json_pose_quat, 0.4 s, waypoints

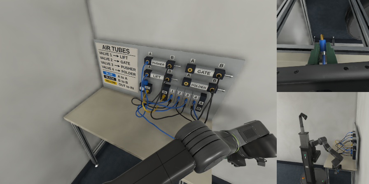R -361 -527 777, 50 -3 -87, -8 99 -8, 13. Base. Head -63 37. Camera -134 -80 1416, 36 -71 -60, -89 -45 0
{"arm": {"position": [-0.361, -0.527, 0.777], "rotation": [0.256, -0.048, 0.965, -0.030], "gripper": 0.013}, "base": [0.000, 0.000, 0.000], "head": [-1.101, 0.648]}

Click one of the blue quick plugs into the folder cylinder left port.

{"arm": {"position": [-0.367, -0.457, 0.916], "rotation": [0.113, -0.191, 0.975, -0.007], "gripper": 0.000}, "head": [-1.098, 0.648]}
